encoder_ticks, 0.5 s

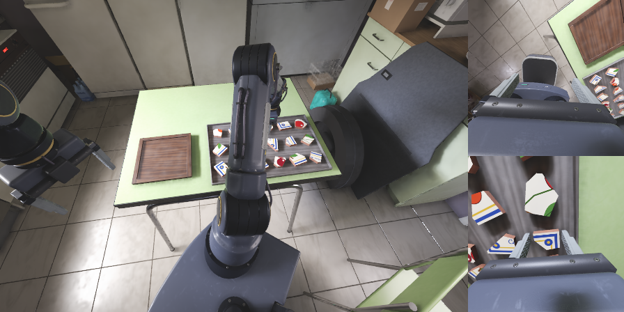R joints 55 33 -31 81 17 51 -120, 180 -684 28, 0 0 -100, 54 -84 0, 64. L joints -48 30 0 77 -13 88 50, 373 -59 318, 0 0 -100, 0 -100 0, 110. Torso joints 444. Base. Head -60 55. Camera 7 -65 686, 28 -49 -82, -87 -49 0
2673,2425,1693,2966,2238,2627,680,64,1500,2389,2047,2928,1898,3048,2621,110,444,0,0,2048,1361,2679

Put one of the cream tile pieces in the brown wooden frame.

2668,2413,1689,2965,2231,2638,685,42,1500,2389,2047,2929,1898,3048,2621,110,444,0,0,2048,1362,2679
